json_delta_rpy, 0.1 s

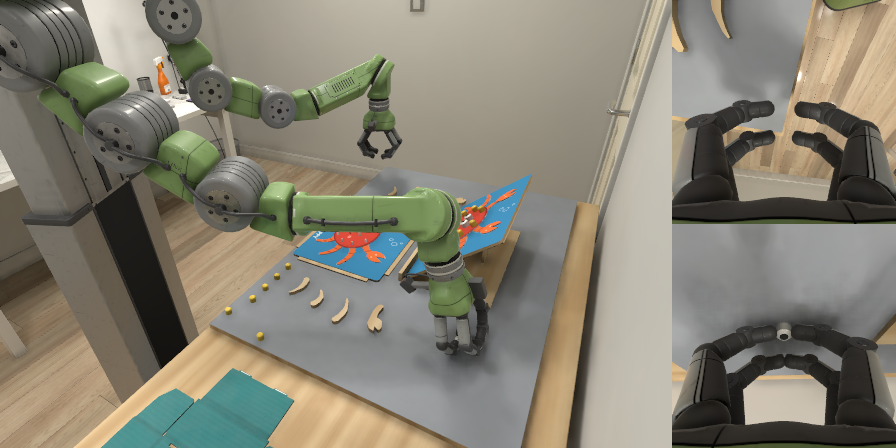R 718 -224 19, 32 -13 -94, 37 93 0, 12, tips 18 -14 131, 18 15 131, -18 7 131, -18 -6 131. L 514 457 74, 1 0 -100, -98 21 -1, 19, tips 18 17 131, 18 -17 131, -18 -17 130, -18 17 130. Base. Camera 606 -741 580, -17 83 -53, 98 16 -6

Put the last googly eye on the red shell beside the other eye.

{"right": {"grip": 0.00, "thumb": {"thumb_x": 0.0, "thumb_y": 2.6, "thumb_z": -1.6}, "index": {"index_x": 0.0, "index_y": -3.0, "index_z": -2.6}, "middle": {"middle_x": 0.0, "middle_y": -3.1, "middle_z": -1.8}, "ring": {"ring_x": 0.0, "ring_y": 3.1, "ring_z": -1.8}}}
